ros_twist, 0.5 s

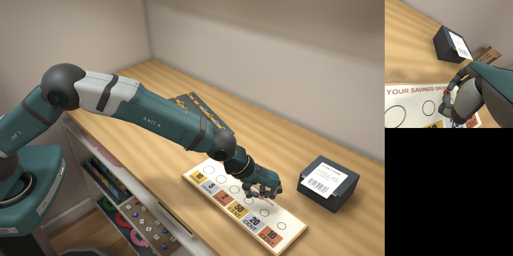R 758 -28 40, 0 0 -100, 100 -6 0, 5, tips 18 32 106, 18 60 108, 6 45 63. Camera 605 -563 694, -3 80 -60, 100 0 -6

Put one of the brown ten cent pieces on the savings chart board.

twist: {linear: {x: 0.076, y: -0.128, z: -0.019}, angular: {x: 0.00, y: 0.01, z: -0.17}}
gripper: {position: 0.000}
thumb: {thumb_x: 0.000, thumb_y: 0.000, thumb_z: 0.000}
index: {index_x: 0.000, index_y: 0.000, index_z: 0.000}
middle: {middle_x: 0.000, middle_y: 0.000, middle_z: 0.000}
